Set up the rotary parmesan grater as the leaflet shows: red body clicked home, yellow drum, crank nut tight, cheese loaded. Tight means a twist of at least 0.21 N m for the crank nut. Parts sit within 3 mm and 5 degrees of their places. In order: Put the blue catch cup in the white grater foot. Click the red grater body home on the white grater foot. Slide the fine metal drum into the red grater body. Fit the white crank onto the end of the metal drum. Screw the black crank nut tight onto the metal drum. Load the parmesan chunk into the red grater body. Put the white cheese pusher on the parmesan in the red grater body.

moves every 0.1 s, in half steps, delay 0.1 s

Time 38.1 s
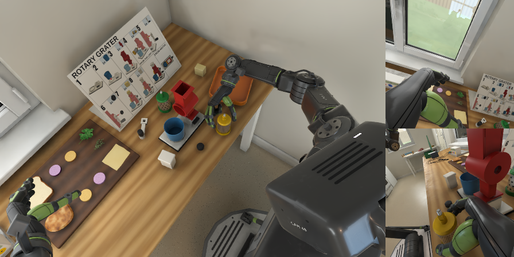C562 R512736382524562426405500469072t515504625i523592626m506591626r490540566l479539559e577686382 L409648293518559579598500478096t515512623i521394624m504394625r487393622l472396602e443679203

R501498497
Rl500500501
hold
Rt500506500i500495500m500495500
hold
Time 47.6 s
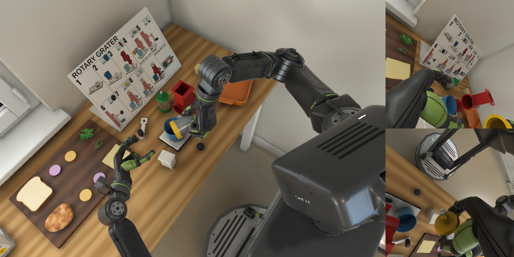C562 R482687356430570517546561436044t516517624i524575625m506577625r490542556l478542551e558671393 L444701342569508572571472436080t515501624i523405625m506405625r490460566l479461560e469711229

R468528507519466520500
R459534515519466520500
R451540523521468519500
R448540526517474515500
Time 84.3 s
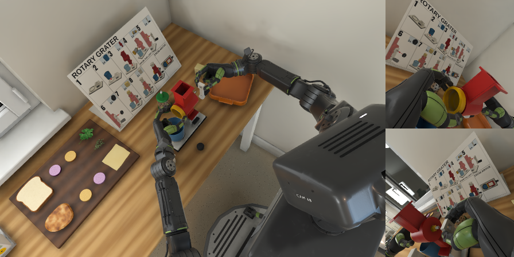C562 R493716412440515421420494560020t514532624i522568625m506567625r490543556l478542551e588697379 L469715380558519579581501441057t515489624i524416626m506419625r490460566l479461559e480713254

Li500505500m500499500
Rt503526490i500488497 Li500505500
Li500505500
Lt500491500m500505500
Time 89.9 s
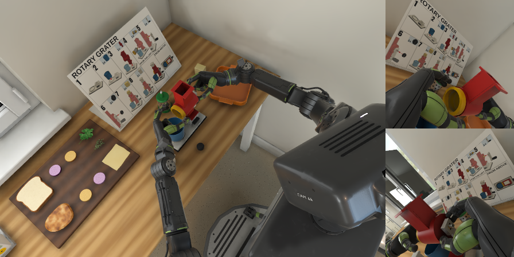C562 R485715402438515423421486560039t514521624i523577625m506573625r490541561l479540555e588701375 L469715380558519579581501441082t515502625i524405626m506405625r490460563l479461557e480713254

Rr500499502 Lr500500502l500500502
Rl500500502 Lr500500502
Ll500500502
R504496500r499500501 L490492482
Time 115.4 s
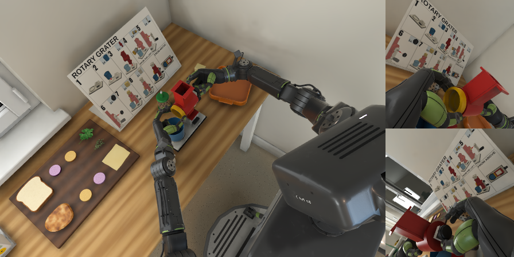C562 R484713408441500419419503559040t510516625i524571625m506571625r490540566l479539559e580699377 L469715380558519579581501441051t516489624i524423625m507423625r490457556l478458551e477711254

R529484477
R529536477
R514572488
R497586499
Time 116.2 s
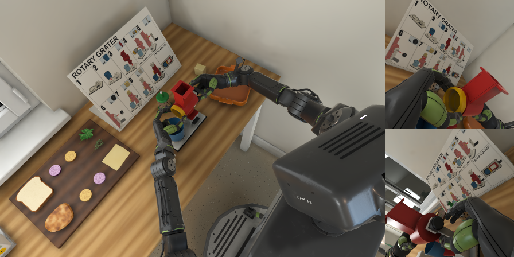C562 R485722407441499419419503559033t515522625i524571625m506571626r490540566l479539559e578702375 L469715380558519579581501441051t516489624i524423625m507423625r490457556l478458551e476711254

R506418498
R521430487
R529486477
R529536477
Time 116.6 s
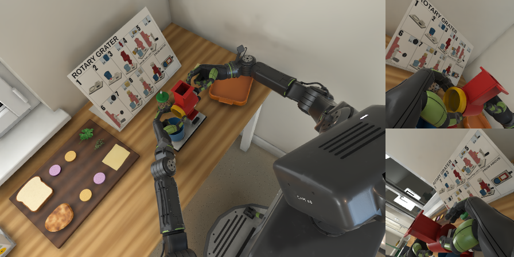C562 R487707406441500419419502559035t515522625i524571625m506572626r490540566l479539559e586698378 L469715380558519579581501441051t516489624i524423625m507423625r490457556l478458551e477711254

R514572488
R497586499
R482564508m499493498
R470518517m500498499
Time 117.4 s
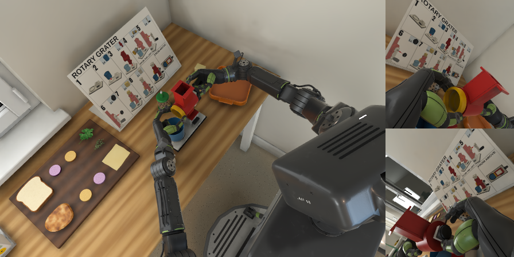C562 R484713408441500419419503559040t510516625i524571625m506571625r490540566l479539559e580700377 L469715380558519579581501441051t516489624i524423625m507423625r490457556l478458551e477711254

R529484477t504505499
R527536478t501501499
R514574488
R499588498t499499500m499498500 Lt501455486m499520494
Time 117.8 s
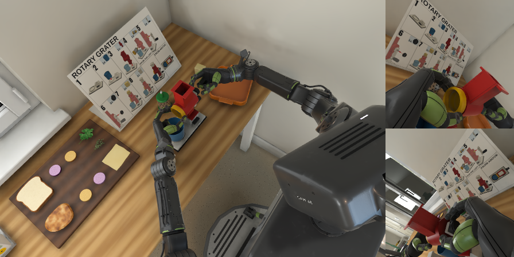C562 R489712404440500420420502560036t516523624i524571625m508576626r490540566l479539559e589699376 L469715380558519579581501441051t516488624i524423625m507423625r490457556l478458551e476711254

R482562508m499494499
R470516517
R473460518
R485424511
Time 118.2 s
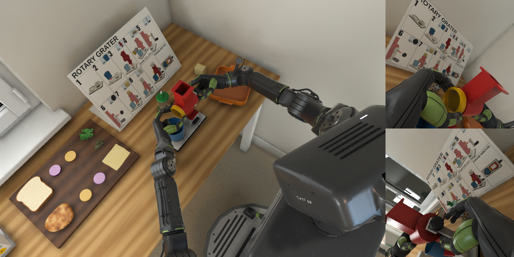C562 R485722407441499419419503559034t515522624i524571625m506571625r490540566l479539559e578702375 L469715380558519579581501441051t516489624i524423625m507423625r490457556l478458551e476711254

R506418498e548480517
R521430487t506505500
R529484477t504505500
R527536478t501502500
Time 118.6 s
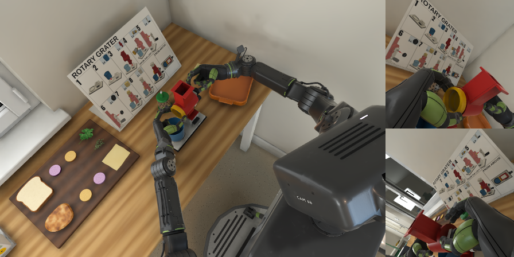C562 R487707406441500419419502559034t515521624i524571625m506571625r490540566l479539559e586698378 L469715380558519579581501441051t516488624i524423625m507423625r490457556l478458551e477712254

R514572488
R499586498
R482562508
R470516517
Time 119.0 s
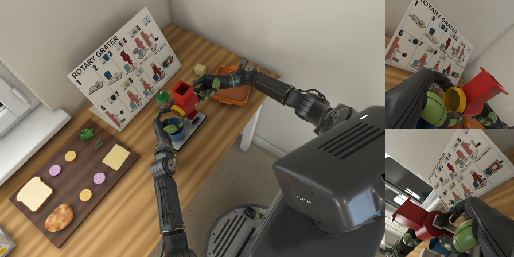C562 R488722404441500420420503559034t515523624i524573626m506572625r490540566l479539559e584702374 L469715380558519579581501441051t516489624i524423625m507423625r490457556l478458551e476711254

R473460518
R484424509
R506418498e548478517
R521428487
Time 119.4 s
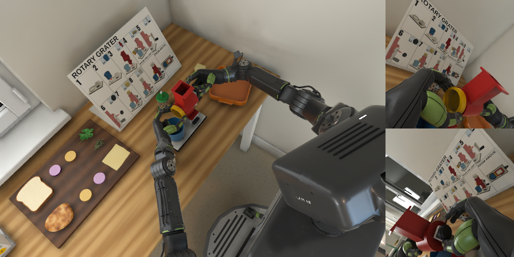C562 R484714407441500419419503559040t507516624i524571625m506571625r490540566l479539559e580700376 L469715380558519579581501441051t516489624i524423625m506423625r490457556l478458551e477712254

R529484477t506505500
R529538477t501501500
R514574488
R497586499 Lt500456486
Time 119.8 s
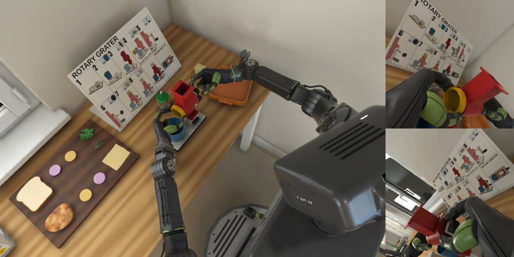C562 R489712404440499420420502560036t516523624i524571625m508577626r490540566l479539559e589700376 L469715380558519579581501441051t516488624i524423625m506422625r490457556l478458551e477711254

R482564508m499493499
R473516518m500498500
R475460517m500501500
R484426509m500501500
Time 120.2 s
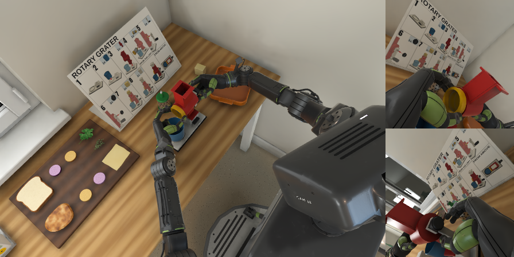C562 R485721407441499419419503559033t515523624i524571625m506571625r490540566l479539559e578702375 L469715380558519579581501441051t515489624i524423625m506423625r490457556l478458551e477711254

R505430496
R519450488502502506500
R516492487520500526500t504505500e489524474
R507526495537500552500t501501500e422538463
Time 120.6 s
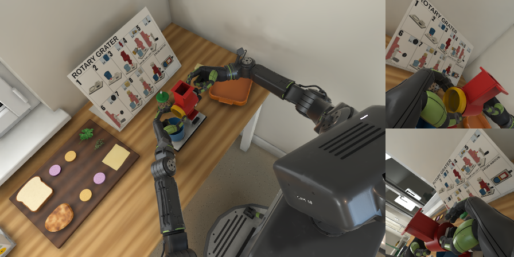C562 R487710406441500420420498559034t515522624i524571625m506572625r490540566l479539559e585700376 L469715380558519579581501441051t515489624i524423625m506423625r490457556l478458551e477711254

R498534494534500549500e412524476
R497518493517500525500
R501502497
hold
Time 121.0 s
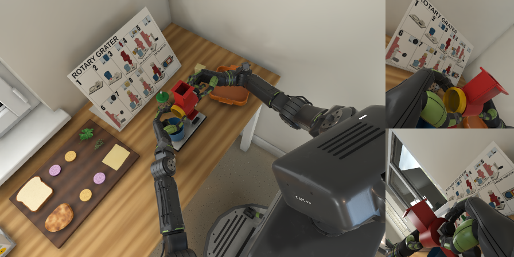C562 R486715405440500420425466556034t516522624i524571625m506572625r490540566l479539559e572705371 L469715381558519579581501441051t515489624i524423625m506423625r490457556l478458551e477711254

hold
Rt499505500i500495500m500495500
hold
Rt500505500i500495500m500495500
Rt500499500i500495500m500495500
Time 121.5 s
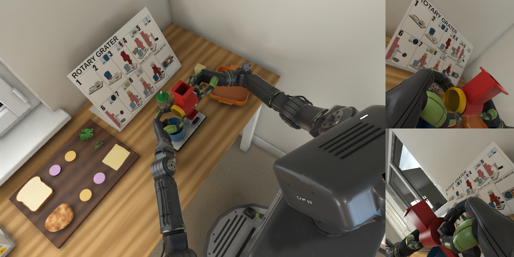C562 R487715405441500420425466556027t515525624i524568625m506568625r490540566l479539559e572705371 L469715380558519579581501441051t515489624i524423625m506423625r490457556l478458551e477711254

Rt500499500i500495500m500495500
Ri500495500m500500499
Rt501511498i499497499m500497498r500500499
Rt502520495i499494498m499493497r500500497l501501498
Rt502520494i499493497m499492497
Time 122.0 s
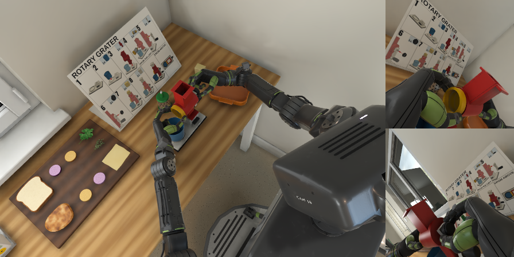C562 R486715405440499420425466556024t515525625i524563626m506565625r490540566l479539559e571705371 L469715380558519579581501441051t515489624i524423625m506423625r490457556l478458551e477711254

Rt502517495r500500497l501501497
R499498498490500487500t502517495i499491497m500491497r500500497
R500498500470498460500l500500498
R502500499457498440500t502518495r500500497l500500498
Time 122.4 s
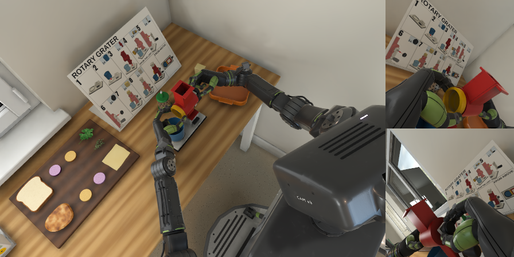C562 R486715405441499420423471557021t514527624i524563625m506564625r490540562l479540556e573705371 L469715381558519579581501441051t515489624i524423625m506423625r490457556l478458551e477711254

R502500499452500433500t505521494i497490497m500490496l500500498
R502498499462500446500t508523493i497489497m500489496r500501497l500501498
R502500499480500474500t510524492i497489496m499488495l500501498
Rm499487495r500501498l500501498
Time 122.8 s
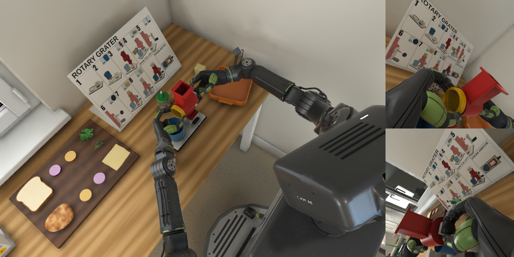C562 R486715405441500419421523557020t509528624i524562625m507565625r490540559l479540553e585700375 L469715381558519579581500441051t515489624i524423625m506423625r490457556l478458551e477711254

hold
Ri498490497r499501498l500501499
R501502497494500490500
R502502499482500473500
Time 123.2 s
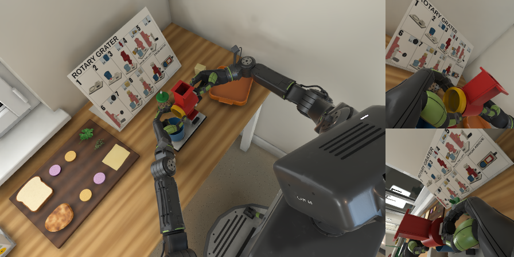C562 R486715405441499419422527557019t514529624i524562625m507566625r490542556l478542551e586700376 L469715381558519579581500441051t515489624i524423625m506423625r490457556l478458551e477711254

R502504499479500470500e513472525
Rm499485494r500501500
hold
R503504497498498496500
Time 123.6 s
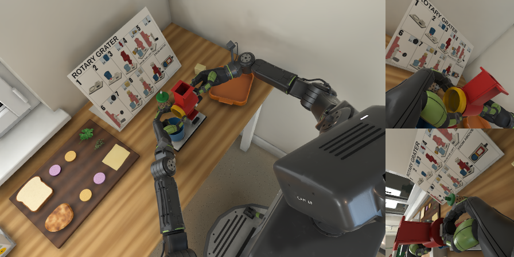C562 R486714406440499420428543554019t512529624i524560625m507566626r490542556l478542551e588696379 L469715380558519579581500441051t516489624i524423625m506423625r490457556l478458551e477711254

Rt509523492i498492497
hold
R503504497494498490500
R503504497480498474500
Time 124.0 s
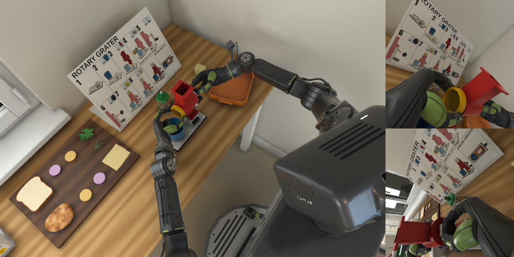C562 R486714406440499420428545553019t513529624i524560625m507566626r490543556l478542551e588695380 L469715380558519579581500441051t516489624i524423625m506423625r490457556l478458551e477711254

R503506497479498470500
R503506497488498481500t510523492m498483493
hold
hold
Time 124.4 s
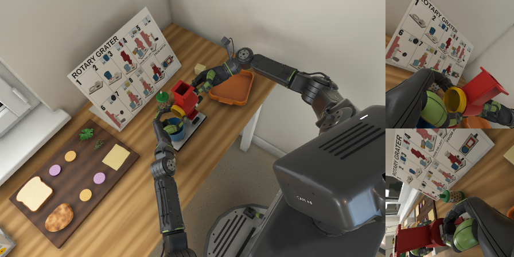C562 R486714406440500420436560548020t513528624i523560625m508567626r490543556l478542551e588692383 L469715380558519579581500441051t517489624i523423625m506423625r490457556l478458551e477711254

R505506496485498480500
R505506496475498467500
R504506494480498474500t511524492m497484493
hold
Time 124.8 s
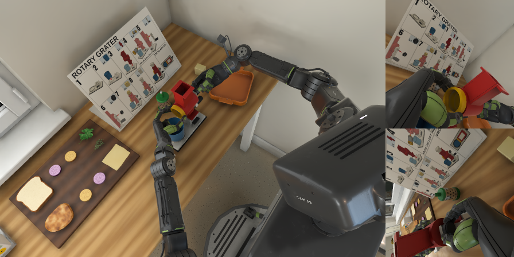C562 R486714406440499420445572541020t513528624i524560625m508567626r490543556l478542551e588689385 L469715381558519579581500441051t517489624i523423625m506423625r490457556l478458551e477711254

Ri498493497m498482492
hold
Rt509518494i499495498m499486494
Rt503506499i500498500m499495499 Lt497455486m501520494
Rt500499500i500501500m500501500
Rt500497500i500503500m500503500
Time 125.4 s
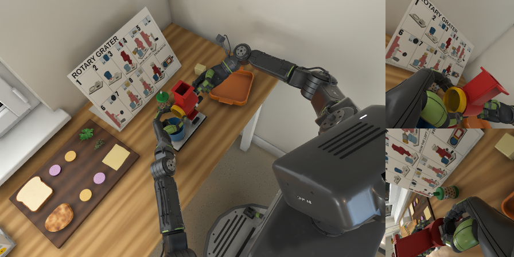C562 R486715406440499420446574540021t514528624i524561625m507568626r490543556l478542551e587688385 L469715380558519579581500441051t517489624i523423625m506423625r490457556l478458551e477711254

Rt500496500i499505500m499505500
Rt501493500i500511500m499508499r500499502l501498502
R501498497t501494500i499512500r500498506l500499502
Rt501497500i500507500m499504498r500499504l501498505
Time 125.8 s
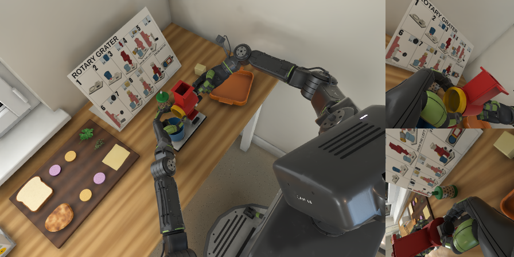C562 R487715406440499420447575539033t513523624i524567625m507574626r490542557l478541552e587688385 L469715380558519579581500441051t515489624i524423625m508423625r490457556l478458551e477711254

R499496498503500501500t501500500i500501500m500498499r500499503l500499504
R499498498508500510500r500500502
R502500499511500517500r500500502l500500502
R501500497507500512500m500498500r500500502
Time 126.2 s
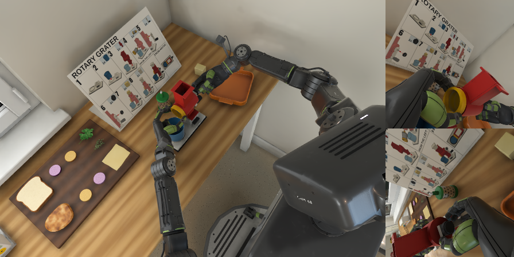C562 R486715406441500420444572541039t515520624i524574625m506575625r490541562l478539556e588689385 L469715380558519579581500441051t515489624i524423625m508423625r490457556l478458551e477711254

Rr500500502l501500502
R501498497501500502500r500500502
Rr500500502
Rl500500501
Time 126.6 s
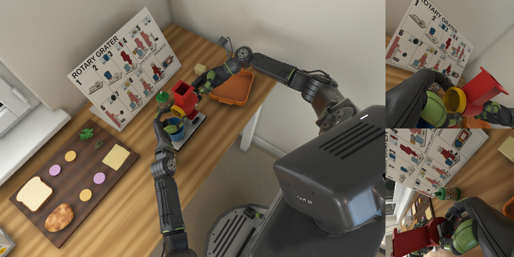C562 R487716405441499420440568543038t515520624i524573625m506573625r490541564l479539559e588690384 L469715380558519579581500441051t515489624i524423625m508423625r490457556l478458551e477711254

hold
Lt500455486
R498498496
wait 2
R499498498
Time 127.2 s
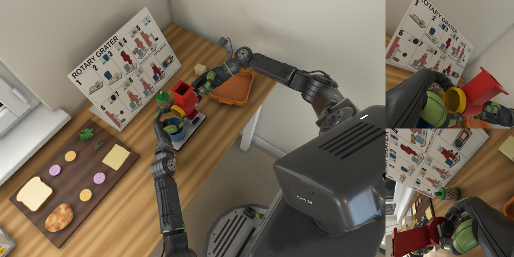C562 R486716405441499419440568543038t515520624i524573625m506573625r490541566l478539559e588690384 L469715380558519579581500441051t515489624i524423625m508423625r490457556l478458551e477711254

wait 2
R508496508516500522500 L505500502
R513496516531500543500 L505498502
R516492522541500557500
R516482522546500563500 Lt502455486m498520494
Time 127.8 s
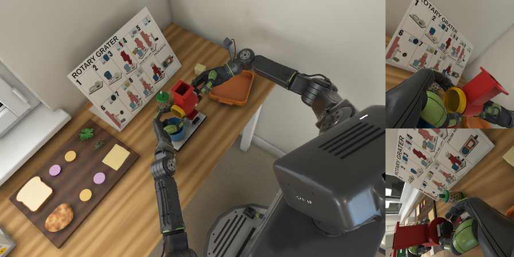C562 R488715407441499419431552550038t515520624i524573625m506573625r490541566l478539559e588694381 L469715380558519579581500441051t515489624i524424625m508423625r490457556l478458551e477711254

R515472520550500568500e467530477
R513464516548500567500
R511462515545500561500
R509468511536500550500
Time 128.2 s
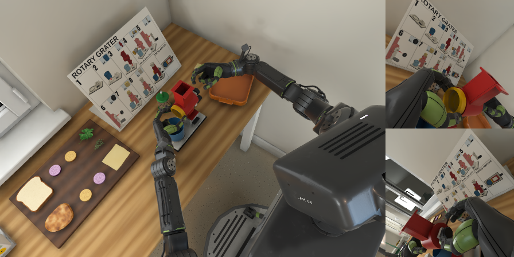C562 R491710412441499419419494559038t515520624i524573625m506573625r490541566l478539559e581701376 L469715381558519579581500441051t514489624i524423625m506423625r490457556l478458551e477712254

R506480504521500530500
hold
hold
hold
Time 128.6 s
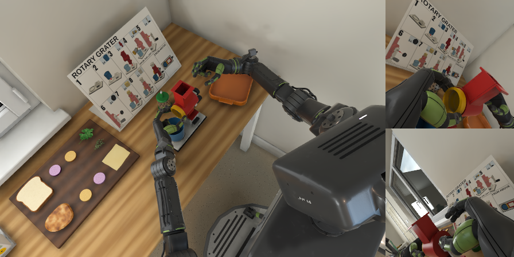C562 R492706413441499419425465555038t515520624i524573625m506573625r490541566l478539559e574701376 L469715381558519579581500441051t514489624i524423625m506423625r490457556l478458551e477712254

L505498502497500497500
L505498502494500492500
L504500500495502493500
L504500500497502497500
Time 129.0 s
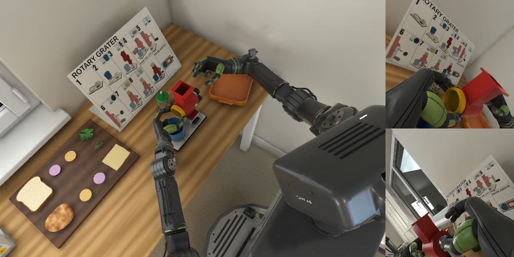C562 R492706413441499419424465555038t515520624i524573625m506573625r490541566l478539559e574701376 L469715381558519579581497441051t513489624i524424625m506422625r490457556l478458551e479712254

Lt505456487m500521494
hold
hold
L504500500498500496500
L504500500495500493500
